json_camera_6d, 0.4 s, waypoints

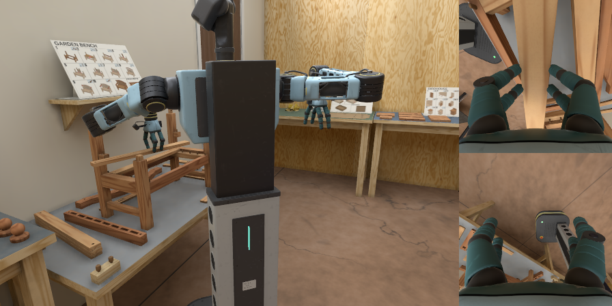R 394 -132 1311, 3 96 27, 28 25 -92, 112, tips 19 -66 131, 19 66 131, -19 66 131, -19 -66 131. L -355 -25 1376, 6 96 26, -68 -15 72, 38, tips 19 26 130, 19 -28 131, -19 -28 131, -19 27 131. Base. Camera 648, -3 -96 -27
{"right": {"position": [0.394, -0.132, 1.311], "rotation": [0.958, -0.103, 0.267, 0.285, 0.252, -0.925], "gripper": 0.112, "thumb": [0.019, -0.066, 0.131], "index": [0.019, 0.066, 0.131], "middle": [-0.019, 0.066, 0.131], "ring": [-0.019, -0.066, 0.131]}, "left": {"position": [-0.355, -0.025, 1.376], "rotation": [-0.733, 0.216, -0.646, -0.678, -0.150, 0.720], "gripper": 0.038, "thumb": [0.019, 0.026, 0.130], "index": [0.019, -0.028, 0.131], "middle": [-0.019, -0.028, 0.131], "ring": [-0.019, 0.027, 0.131]}, "base": [0.000, 0.000, 0.000]}

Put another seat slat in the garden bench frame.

{"right": {"position": [0.394, -0.132, 1.311], "rotation": [0.958, -0.102, 0.267, 0.285, 0.253, -0.925], "gripper": 0.112, "thumb": [0.019, -0.066, 0.131], "index": [0.019, 0.066, 0.131], "middle": [-0.019, 0.066, 0.131], "ring": [-0.019, -0.066, 0.131]}, "left": {"position": [-0.314, -0.020, 1.493], "rotation": [-0.496, 0.250, -0.831, -0.868, -0.112, 0.484], "gripper": 0.024, "thumb": [0.019, 0.000, 0.120], "index": [0.019, 0.011, 0.112], "middle": [-0.019, 0.011, 0.112], "ring": [-0.019, -0.011, 0.113]}, "base": [0.000, 0.000, 0.000]}
